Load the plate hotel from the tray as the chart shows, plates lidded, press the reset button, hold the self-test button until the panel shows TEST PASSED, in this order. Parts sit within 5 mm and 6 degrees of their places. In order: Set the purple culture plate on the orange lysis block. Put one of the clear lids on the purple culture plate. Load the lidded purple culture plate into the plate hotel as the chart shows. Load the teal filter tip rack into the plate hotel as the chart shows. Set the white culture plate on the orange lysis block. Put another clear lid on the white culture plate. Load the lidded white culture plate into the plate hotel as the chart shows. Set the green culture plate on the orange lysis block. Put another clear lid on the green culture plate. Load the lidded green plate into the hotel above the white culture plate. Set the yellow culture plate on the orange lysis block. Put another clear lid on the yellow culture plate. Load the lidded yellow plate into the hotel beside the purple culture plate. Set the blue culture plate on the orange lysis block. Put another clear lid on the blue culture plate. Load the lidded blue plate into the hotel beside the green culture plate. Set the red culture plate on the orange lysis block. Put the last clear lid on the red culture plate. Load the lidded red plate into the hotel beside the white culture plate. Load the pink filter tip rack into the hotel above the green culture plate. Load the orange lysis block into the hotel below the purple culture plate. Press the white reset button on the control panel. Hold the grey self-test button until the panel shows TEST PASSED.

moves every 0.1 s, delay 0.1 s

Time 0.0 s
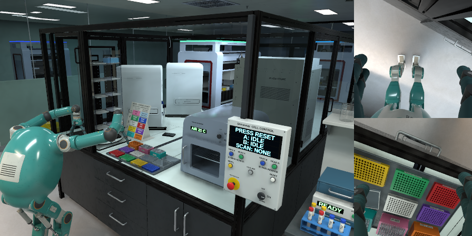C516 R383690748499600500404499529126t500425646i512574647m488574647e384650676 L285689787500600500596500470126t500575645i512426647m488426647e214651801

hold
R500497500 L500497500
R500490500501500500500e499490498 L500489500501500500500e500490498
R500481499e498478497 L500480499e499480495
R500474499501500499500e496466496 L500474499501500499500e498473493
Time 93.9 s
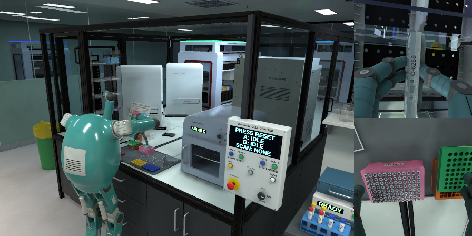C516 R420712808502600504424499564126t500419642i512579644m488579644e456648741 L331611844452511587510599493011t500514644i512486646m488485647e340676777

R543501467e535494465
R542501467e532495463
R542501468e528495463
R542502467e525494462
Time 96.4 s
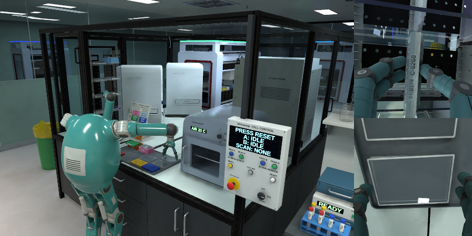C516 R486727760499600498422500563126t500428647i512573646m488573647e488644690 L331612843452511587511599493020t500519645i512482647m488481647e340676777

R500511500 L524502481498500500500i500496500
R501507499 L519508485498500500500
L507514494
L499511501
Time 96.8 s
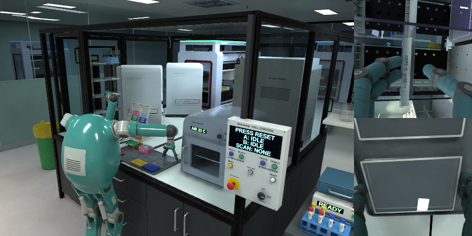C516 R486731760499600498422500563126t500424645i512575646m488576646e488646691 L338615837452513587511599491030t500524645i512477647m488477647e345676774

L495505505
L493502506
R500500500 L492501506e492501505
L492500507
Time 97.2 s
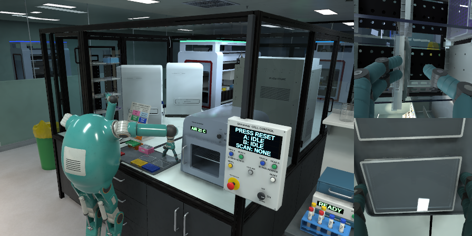C516 R486731760499600498422500563126t500424645i512575646m488576646e488646691 L336617839452513587511599491030t500524645i512477647m488477647e343679773

L492500507
L492501507
L492500506
L494501505
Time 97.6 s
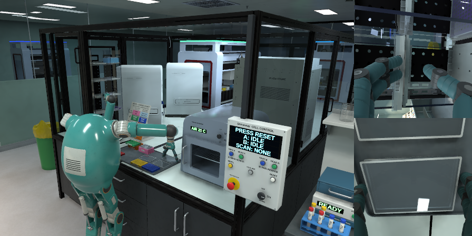C516 R485731760499600498422500563126t500423645i512575646m488576646e488646691 L332617842452513586511599491030t500524645i512477647m488477647e340679775

L496502504
L498502502
L500502500
L506501495
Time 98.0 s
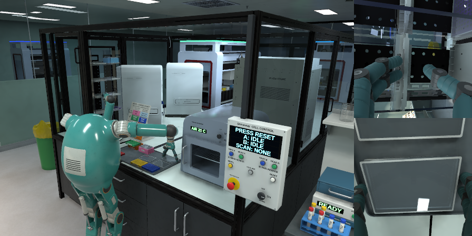C516 R485731760499600498422500563126t500423645i512575646m488576646e488646691 L331618843452513586511599491030t500524645i512477647m488477647e339680775

L511498490
L512493488
L511490488
L509488489
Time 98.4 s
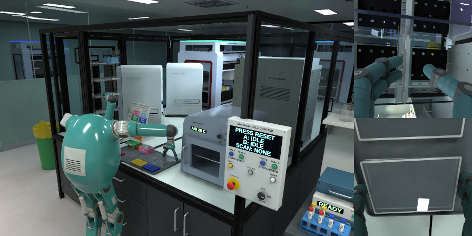C516 R485731760499600498422500563126t500423645i512575646m488576646e488646691 L335616839452513587511599491030t500524645i512477647m488477647e342679774

L508488490
L505493494
L502498498
hold
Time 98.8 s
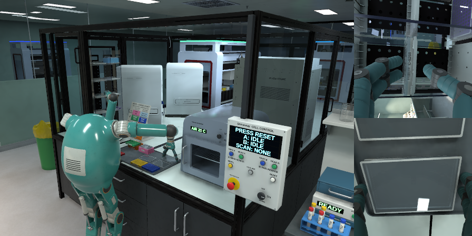C516 R485731760499600498422500563126t500423645i512575646m488576646e488646691 L338612836452513586511599491030t500524645i512477647m488477647e345675774

hold
R500500501t500506501i500494501m500493501 L504500497500503500500
R501500501 L508500493500506500500
R501500501t500505500 L511501488500509500500
Rt500501500i500501500m500501500 L514504487500512500500
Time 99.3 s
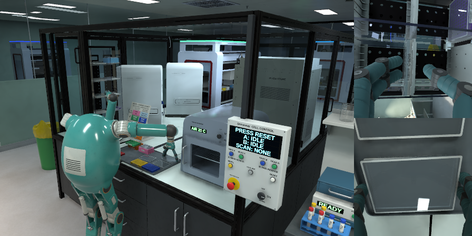C516 R486731760499600498422500563126t500427645i512571647m488571647e488646691 L341612834457513589510599490030t500524645i512477647m488477647e346677772

R500499501t500508503i500494502m500494502 L513513489500513500500
R500497500t500516505i500487504m500487504 L509525492500513500500
R500491500t500523505i500481504m500481504 L507538496500514500500e483537480
R500482500t500522505m500482504 L507546498500515500500e475544476
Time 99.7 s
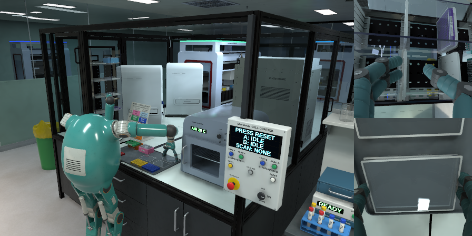C516 R486730760499600498422500563125t500428646i512570647m488570647e488646691 L346618830473513595508599488030t500524645i512477647m488477647e346683766

R497469500 L508550500500515500500e471544472
R493462503t500522505 L509551502500515500500
R481471513 L510551504500516500500
R468484523501500500500 L510551504500516500500
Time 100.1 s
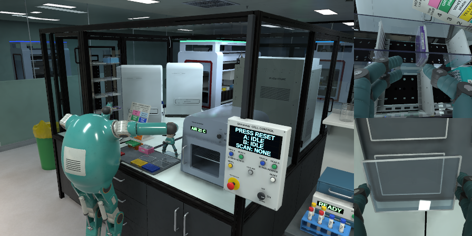C516 R484718761499600499422500563124t500428646i512569647m488569647e488640689 L350640830496513599505599487030t500524645i512477647m488477647e333702754

R460493529 L508552504500515500500
R457498531501500500500e491506533 L507551501500515500500e453525473
R456500532502501500500e489506536 L506552497499516500500e448520474
R456500532 L505551494499517500500
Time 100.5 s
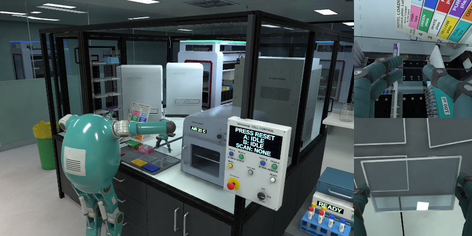C516 R468714773499600500422499563124t500428646i512569647m488569647e485642701 L354662831519513597502599487030t500524645i512477647m488477647e315716741

R457500532502500500500 L507548491499518500500
R457501532502500500500 L511546488498518500500
R457500532 L515541486498518501500
R456500532502500500500 L518538484498519501500
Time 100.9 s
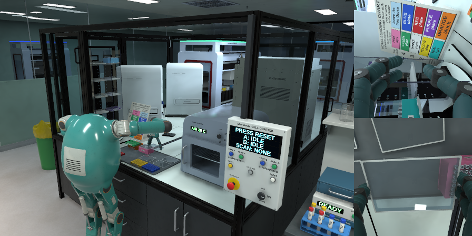C516 R448714787500600502423498564124t500428646i512569647m488569647e478646717 L359684827543514589499599485030t500524645i512477647m488477647e293721730

R456500532 L521536484497519501500
R457501532502500500500e469502535 L525534485497518501500
R457500532e466500534 L527532485497518502500
R456500532502501500500e463501533 L528531484497518502500
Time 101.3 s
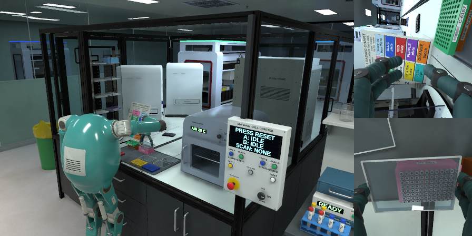C516 R429714801500600504423497564124t500428646i512569647m488569647e465648733 L369700819566518573493598482030t500524645i512477647m488477647e278718732

R456501532 L527530485497517502500
R457500532502500499500 L525526487497516501500
R458499531 L519520490497512501500
R462500528502500500500 L511513494498508501500
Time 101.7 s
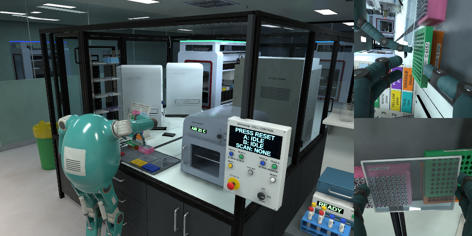C516 R409714816501600506423496564124t500428646i512569647m488569647e447649747 L381714812582523553486597481030t500524645i512477647m488477647e270714743

R471500520 L506506497
R482499513502500500500 L502502499
R492499507
hold
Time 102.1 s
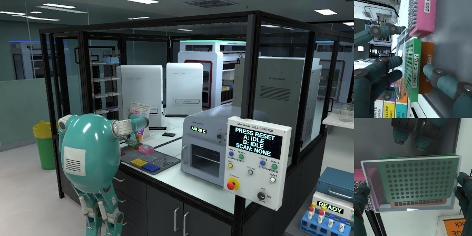C516 R396714825501600508424495564124t500428646i512569647m488569647e431649754 L384717810585524547484597480030t500524645i512477647m488477647e269711747

hold
hold
R499504500
R499507501499501500500
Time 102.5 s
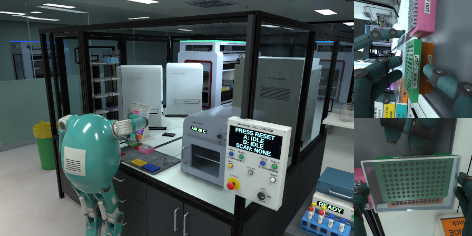C516 R396714826501600509423495564124t500428646i512569647m488569647e430649754 L384717810585524547484597480030t500524645i512477647m488477647e269711747

R498508501
R498507502
R499505502
hold
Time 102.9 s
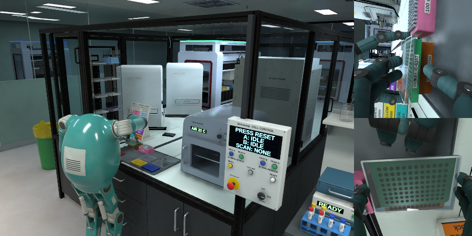C516 R395717826501600508424496565124t500428646i512569647m488569647e428651755 L384717810585524547484597480030t500524645i512477647m488477647e269711747

R498501502
R498501503
R499500504
R501500505499500500500
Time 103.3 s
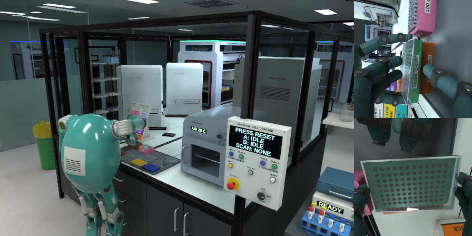C516 R394718827501600508424496565124t500428646i512569647m488569647e426651755 L384717810585524547484597480030t500524645i512477647m488477647e269711747

R501502504497500500500
R500504503496500500500
R500504503496500500500
R500503502496500500500
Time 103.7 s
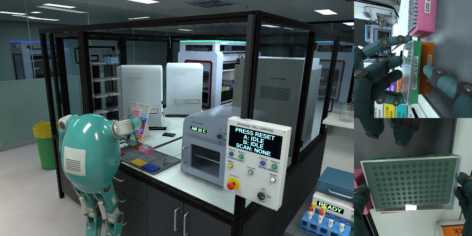C516 R395719829501600504424498565124t500428646i512569647m488569647e420651756 L384717810585524547484597480030t500524645i512477647m488477647e269711747

R500503500497500500500
hold
R500502500
hold
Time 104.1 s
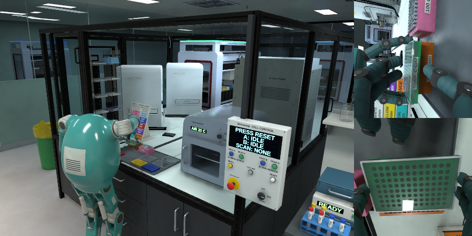C516 R395720829501600499424501565124t500428646i512569647m488569647e412650757 L384717810585524547484597480030t500524645i512477647m488477647e269711747

hold
R500501501500500501500t500517504i500488503m500487503
R500500501t500506502i500496501m500496501
R500499501t500499500i500501500m500501500
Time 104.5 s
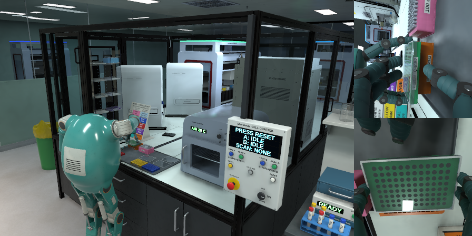C516 R395720829500600499424501565124t500428646i512569647m488569647e412650757 L384717810585524547484597480030t500524645i512477647m488477647e269711747

R500497501500500500500t500498500i500502500m500502500
R500491500t500497500i500503500m500503500
R500484499t500496499i500504499m500504499 L500500501
R506480496t500495497i500507497m500506497 L503502504500501500500
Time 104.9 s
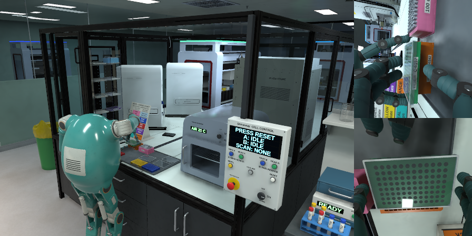C516 R395717829500600499424501565126t500424645i512572647m488572647e412649757 L384717810585524547484597480030t500524645i512477647m488477647e269711747

R512482490m500506497 L505505508500502500500
R523491481e552497490 L507507513500502500500
R531499474 L508508515500502500500
R536503468500500501500 L509507515500502500500
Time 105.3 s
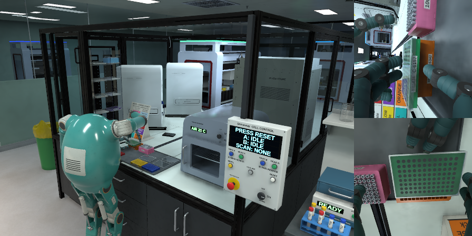C516 R402711823501600500424501565126t500420643i512578644m488578644e428647755 L387720814586524545483597480030t500524645i512477647m488477647e270709752

R536502464501500501500 L509504513
R530502458 L508502510
R521502454 L507502507
R512503451e538499469
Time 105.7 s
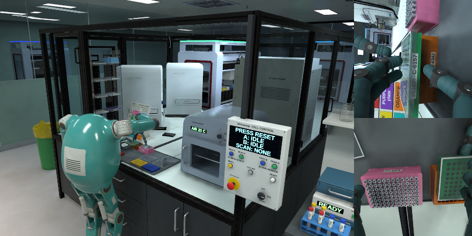C516 R416712806500600501424499565126t500420642i512578644m488579644e453649744 L391721820587524543483597481030t500524645i512477647m488477647e273707759

R506502450499500500500 L501500501
R504502448
R503502449
R503502448500500500500
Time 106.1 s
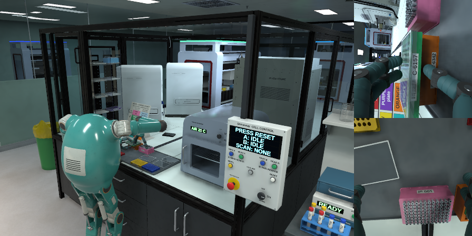C516 R419713784500600501424499565126t500420642i512579644m488579644e469649730 L391722820587524543483597481030t500524645i512477647m488477647e274707760

R503502449
R503502449
R503502449
R504502452
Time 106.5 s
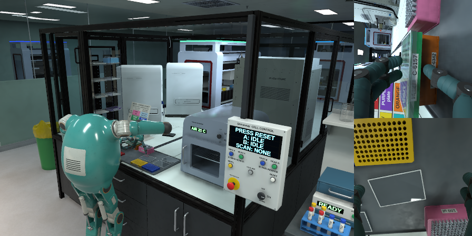C516 R421713761500600502424499565126t500420642i512579644m488579644e479648715 L391721820587524543483597481030t500524645i512477647m488477647e274707760

R503502457
R502501468499500499500e508493481
R501501479
R500500490
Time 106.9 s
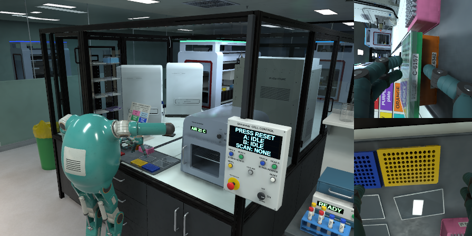C516 R422714744501600502424500565126t500420642i512579644m488579644e484646703 L391721820587524544483597481030t500524645i512477647m488477647e274706760

hold
hold
hold
R496503504501500501500t500504502i500499500m500499500 L500500500501500499500t500496501i500505500m500506500
R490506509502500502500t500510504i500494502m500494502 L500501500502500498500
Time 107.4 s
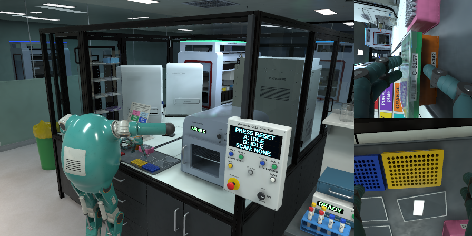C516 R422714743501600502424500565126t500420642i512578644m488579644e484646703 L391721820587524544483597481030t500524645i512477647m488477647e274707759

R483510514503499503500t500504502i500499500m500499500 L500502500502500498500t500496500i500505500
R478512519504499504500t500509503i500494502m500495502 L500501500502500498500t500494500i500505500m500506500
R475514521505500504500t500497500i500500501m500500501 L500501500502500498500t500494500i500505500m500506500
R476514520505500504500 L500500500502500498500i500505500m500501500
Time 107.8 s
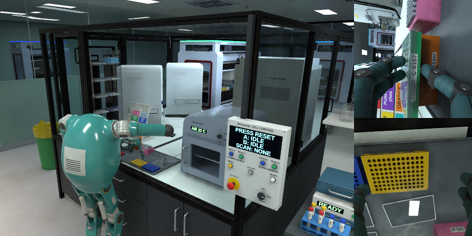C516 R415718748497600505424494564126t500427645i512575645m488575645e482651708 L391722820587520544486598484020t500519646i512482647m488482647e274707759

R481513516504499503500 Lt500497500i500505500m500500499
R487512511503499502500 L500501500t500497498i500502499m500504498
R493511506502500502500 Lt500491496i500506497m500510497
R498510502 Lt500485493i500511495m500515495
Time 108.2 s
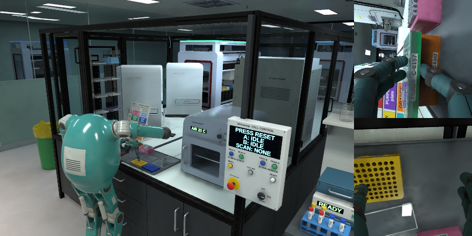C516 R406724756492599511424487563126t500423645i512575646m488575646e477659714 L391722820588518545488598486015t500516646i512485647m488483647e274707758

R499506501 Lt500480491i500515494m500518494
R498503501t500501500 Lt500481491m500517494
R498502502
R497502502
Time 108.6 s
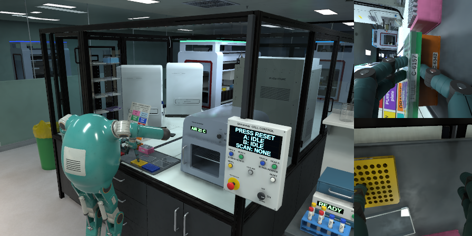C516 R405726756492599512424486563126t500421644i512575646m488575646e476660715 L391722820588517545488598486012t500514645i512486646m488485647e274707758

R497501503t500504501
R497501503t500505502
R497501503t500506502
R497501503t500506502
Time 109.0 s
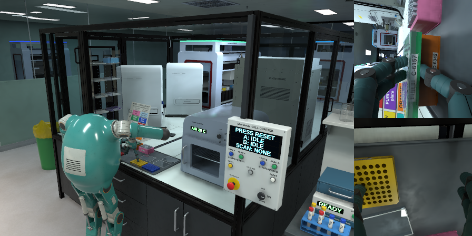C516 R404726758492599511424487563126t500421643i512575646m488575646e475661716 L391722820588517545488598486012t500514645i512486646m488484647e274707758

R497501503t500507502
R497501502t500507503
R498498501
R499496501t500506503
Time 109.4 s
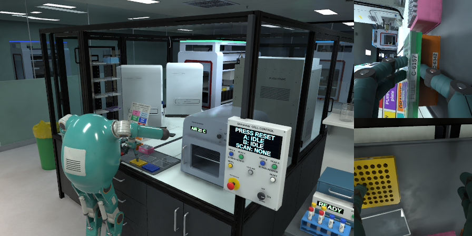C516 R403726758492599511424487563126t500423644i512575646m488575646e474661718 L391722820588517545488598486012t500514645i512486646m488484647e274707758

R500496501t500504502
R500498500t500499500
Rt500496499
hold
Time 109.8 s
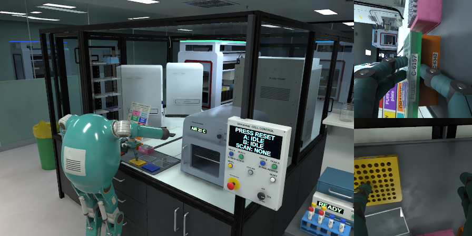C516 R403725759491599512424486563126t500428646i512575646m488575646e474661717 L391722820588517545488598486012t500514645i512486646m488484647e274708758

hold
hold
Le497497505
R500499500t500497498i500503499m500503499 L500499500
R500493500t500496497i500504498m500504498 L499493499501500499500
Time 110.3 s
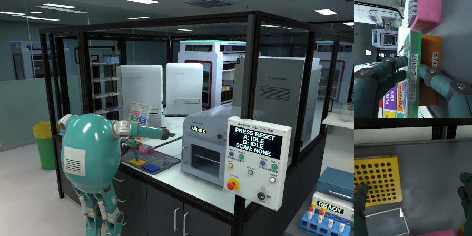C516 R403725759491599512424485563126t500424645i512575646m488575646e474661717 L391722820588517545488598486012t500514645i512486646m488484647e274707759

R500486500 L498485498503499498500
R501479499 L496474496503495498500
R504474497499500499500 L493466496502489498500e511519468
R512480489498500497500 L490462497501485499500e522524460
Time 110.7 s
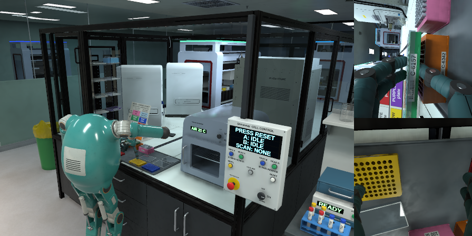C516 R403719759491599512424485563126t500420643i512579644m488579644e475658718 L390716819587515548490599488011t500514645i512485646m488485647e274709755

R520492482496500496500 L489462498501482500500e532523458
R527499477495500495500 L489464498501481500500e539519460
R529499476495500494500 L490461498501481499500
R523501480496500495500 L489462498500482500500
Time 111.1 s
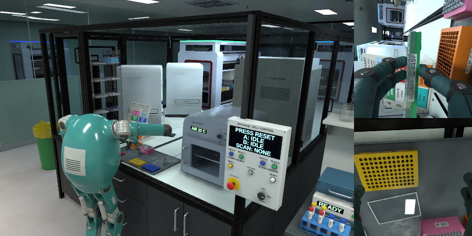C516 R411714752497600508423493564126t500420642i512579644m488579644e480651713 L385698819572513568494599488011t500514645i512485647m488485647e286718738

R516501487497500497500 L489462498500482500500
R508500494 L490462499500481500500
L491461499500481500500t500483492i500515493m500517493e547494492
L491459498500481500500e535491512
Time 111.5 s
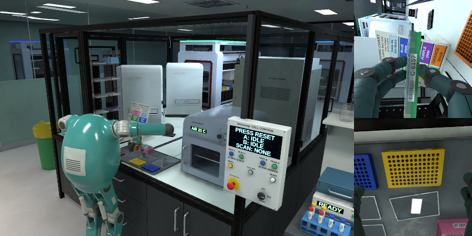C516 R419714745502600503423499564126t500420642i512579644m488579644e483648706 L379682819550513586498599486011t500513645i512485647m488485647e307720728

L491457498500482500500e526488530
L489453499501482500500e530483536
R500501500 L489451500501482500500e539478530
L490449500500484500500e538472535
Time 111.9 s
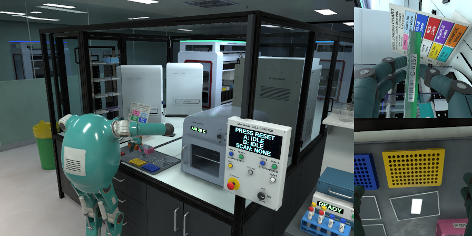C516 R419714745502600503423500564126t500420642i512579644m488579644e483648706 L374663818524513596501599486011t500514645i512486646m488485647e321715738

L491447500500485500500e537466536
L491449501500486500500e537464529
L491449501500488500500
L491448500500489500500
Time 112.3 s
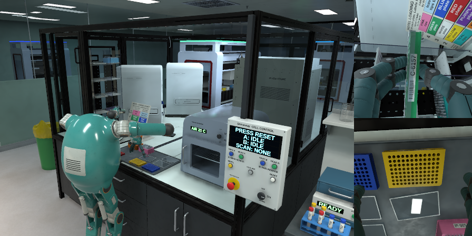C516 R419714745502600503423499564126t500420642i512579644m488579644e483648706 L369640818502514599505599486011t500514645i512486646m488485647e338700752

L491448500500489500500
L491448501500489500500
L491449501501490501500e520453523
L491448501501490501500e515451522
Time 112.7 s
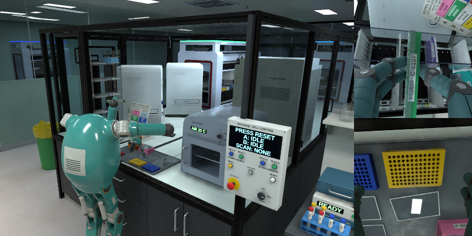C516 R419714745502600503423499564126t500420642i512579644m488579644e483648706 L364617819485514598507599487011t500514645i512486646m488485647e352681761

L490449502500489500500e516450514
R500499500 L490447501501489499500e514449510
L490450503501490500500
L485452509500490500500
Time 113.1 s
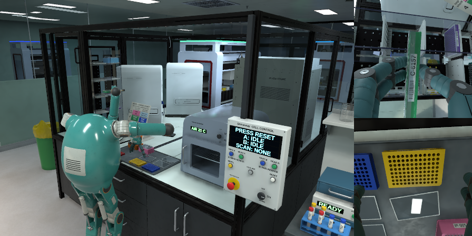C516 R419714745502600503423499564126t500420642i512579644m488579644e483648706 L359594819469514594509599488011t500514645i512486646m488485647e359658769

L480455516500491500500e499456511
L478461519501493500500e499465506
L480468519501494501500e495472507
L484477516501495501500
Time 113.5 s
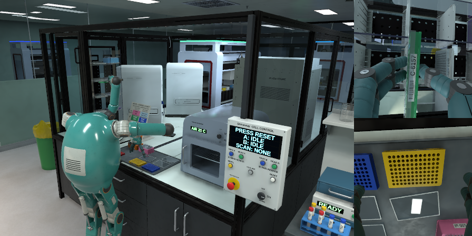C516 R419714745502600503423499564126t500420642i512579644m488579644e483648706 L351575825457514589511599490011t500514645i512486646m488485647e359639773

L488484512501497500500
L494492507
hold
hold
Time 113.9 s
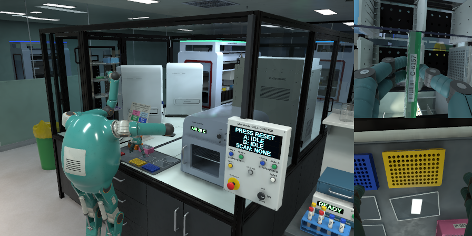C516 R419714745502600503423499564126t500420642i512579644m488579644e483648706 L346567831452514587511599491011t500514645i512486646m488485647e357631776

Lt500484493i500516493
Rt500504503i500496502m500496502 L500501500
R500505500t500506503i500495502 L495502505
R499512500t500504502i500496502 L489504511
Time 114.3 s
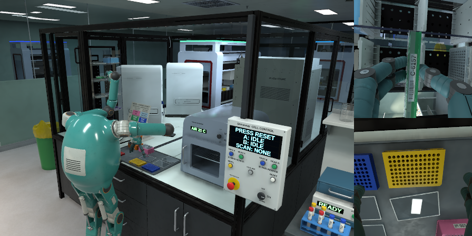C516 R419714745502600503423499564126t500420643i512579644m488579644e483648706 L346567830452513587511599491011t500514645i512486646m488485647e357632776

R498521500t500505502i500496502m500496502 L481507517501500501500
R497526501t500499500i500500501m500499500 L476508521
R498526501t500502501i500497501m500496502e497514503 L476509522501500501500
R499523501t500498500i500501500m500501500e497511502 L478509519
